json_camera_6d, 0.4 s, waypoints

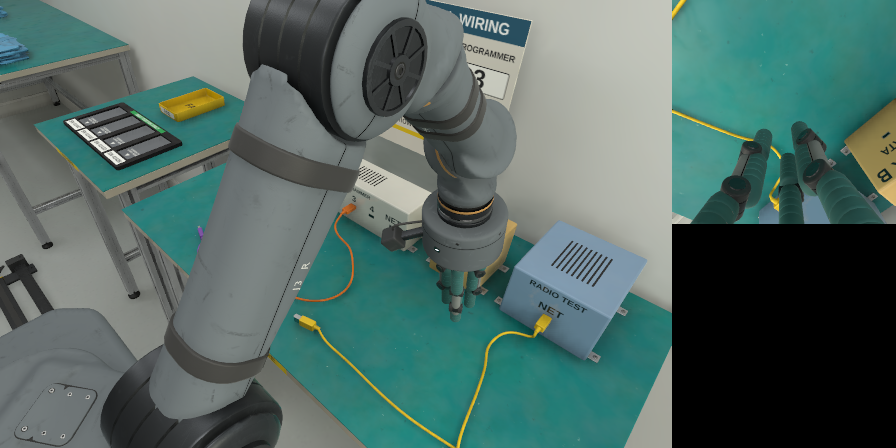R 184 119 662, 15 69 70, -66 -46 60, 23. Base. Camera 611, 0 -77 -64
{"arm": {"position": [0.184, 0.119, 0.662], "rotation": [-0.736, 0.555, -0.387, -0.659, -0.458, 0.596], "gripper": 0.023}, "base": [0.000, 0.000, 0.000]}

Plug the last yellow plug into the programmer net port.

{"arm": {"position": [0.104, 0.110, 0.676], "rotation": [-0.245, 0.662, -0.709, -0.960, -0.064, 0.272], "gripper": 0.023}, "base": [0.000, 0.000, 0.000]}
